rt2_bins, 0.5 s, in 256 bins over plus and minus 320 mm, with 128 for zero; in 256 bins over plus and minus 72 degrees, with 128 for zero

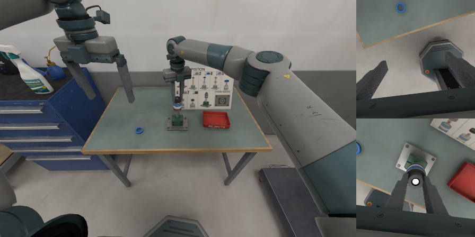R 706 100 997, 0 0 -100, 45 -89 0, 32. L 442 279 1176, 0 0 -100, 0 -100 0, 128. Base. Head 8 45. Camera 137 15 1418, 70 10 -71, 14 -99 0

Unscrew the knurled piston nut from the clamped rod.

0 128 128 128 128 128 139 215 128 128 128 128 128 128 0 128 128 128 128 128
